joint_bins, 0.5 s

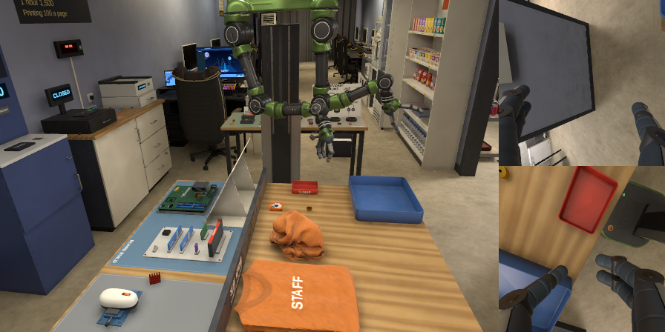R joints -57 12 84 -23 -64 -142, 397 198 991, -1 0 -100, -92 -39 1, 36, tips 0 -27 145, 12 26 146, -12 26 146. L joints 66 -6 123 0 -106 0, 266 637 1121, 32 71 -62, -26 -57 -78, 126, tips 0 75 145, 12 -74 147, -12 -74 147. Torso joints 828. Base. Camera 1949 -86 1624, -92 -6 -39, -4 100 -5

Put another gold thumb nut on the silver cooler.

128 128 129 128 128 128 73 128 128 128 128 128 128 128 128 128 128 128 128 128 128 128 255 128 128 128 128 128 128 128 128 128 128 178 203 109
